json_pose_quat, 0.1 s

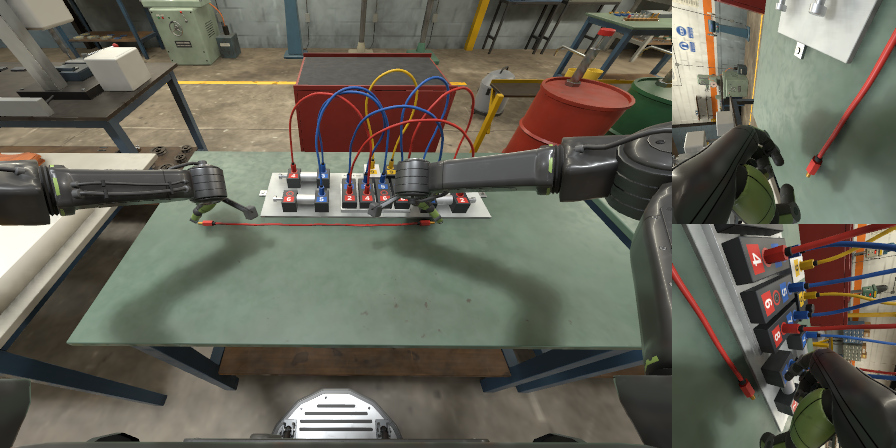R 559 -251 66, -5 -65 -76, 99 6 -11, 48, tips 15 4 123, 15 90 124, 6 44 74, -9 40 66, -21 39 60. L 556 362 53, -8 65 -76, -99 0 10, 13, tips 17 -27 106, 18 -67 108, 6 -44 74, -10 -40 66, -21 -39 59. Base. Head 0 49. Camera 102 1 528, 66 0 -75, 0 -100 0
{"right": {"position": [0.559, -0.251, 0.066], "rotation": [0.214, 0.630, 0.695, -0.273], "gripper": 0.048, "thumb": [0.015, 0.004, 0.123], "index": [0.015, 0.090, 0.124], "middle": [0.006, 0.044, 0.074], "ring": [-0.009, 0.040, 0.066], "little": [-0.021, 0.039, 0.060]}, "left": {"position": [0.556, 0.362, 0.053], "rotation": [0.212, -0.650, 0.675, 0.279], "gripper": 0.013, "thumb": [0.017, -0.027, 0.106], "index": [0.018, -0.067, 0.108], "middle": [0.006, -0.044, 0.074], "ring": [-0.010, -0.040, 0.066], "little": [-0.021, -0.039, 0.059]}, "base": [0.000, 0.000, 0.000], "head": [0.001, 0.850]}

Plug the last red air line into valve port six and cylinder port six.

{"right": {"position": [0.557, -0.250, 0.063], "rotation": [0.220, 0.632, 0.693, -0.267], "middle": [0.006, 0.043, 0.075]}, "left": {"rotation": [0.212, -0.650, 0.674, 0.279], "gripper": 0.014, "thumb": [0.017, -0.027, 0.107], "middle": [0.006, -0.043, 0.075], "ring": [-0.010, -0.040, 0.065]}}
